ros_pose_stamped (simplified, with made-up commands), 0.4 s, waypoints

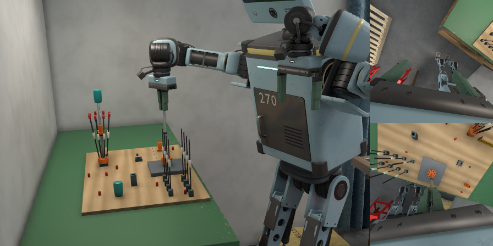R 396 -298 264, 0 0 -100, 21 -98 0, 9. L 322 333 378, 0 0 -100, 0 -100 0, 110. Base. Camera 1141 1167 625, -48 -84 -25, -86 50 -4
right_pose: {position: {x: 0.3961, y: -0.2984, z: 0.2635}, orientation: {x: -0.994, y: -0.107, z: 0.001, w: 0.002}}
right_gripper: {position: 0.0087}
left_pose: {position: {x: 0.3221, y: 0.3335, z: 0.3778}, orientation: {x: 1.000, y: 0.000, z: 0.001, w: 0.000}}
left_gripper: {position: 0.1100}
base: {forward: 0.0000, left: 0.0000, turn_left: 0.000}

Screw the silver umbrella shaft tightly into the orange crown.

right_pose: {position: {x: 0.3956, y: -0.2993, z: 0.2635}, orientation: {x: -0.953, y: 0.301, z: 0.000, w: 0.001}}
right_gripper: {position: 0.0000}
left_pose: {position: {x: 0.3219, y: 0.3334, z: 0.3778}, orientation: {x: 1.000, y: 0.000, z: 0.001, w: 0.000}}
base: {forward: -0.0002, left: -0.0001, turn_left: 0.000}
